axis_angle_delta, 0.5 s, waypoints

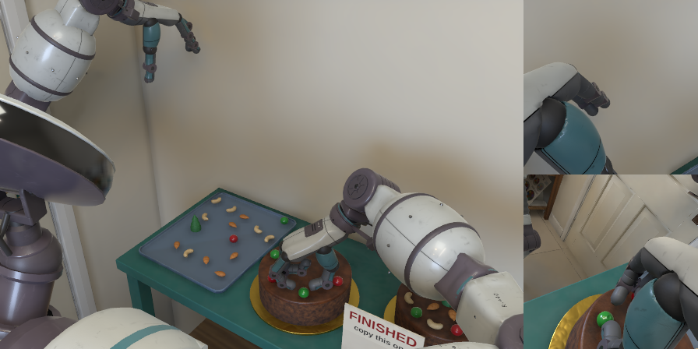R 624 -106 936, -3 4 -100, -50 86 5, 12, tips 24 35 133, 26 81 135, 9 54 90. L 790 344 1289, 22 -1 -98, -97 12 -22, 119, tips 22 14 152, 30 -130 154, 6 -130 154. Camera -131 -520 1726, 71 48 -52, 55 -84 -2

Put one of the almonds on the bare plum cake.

right position: 2.6 18.6 0.6; rotation: -0.01 0.00 1.00 10.3; gripper: 1.2; thumb: 0.0 0.0 0.0; index: 0.0 0.0 0.0; middle: 0.0 0.0 0.3
left position: 0.0 0.0 0.0
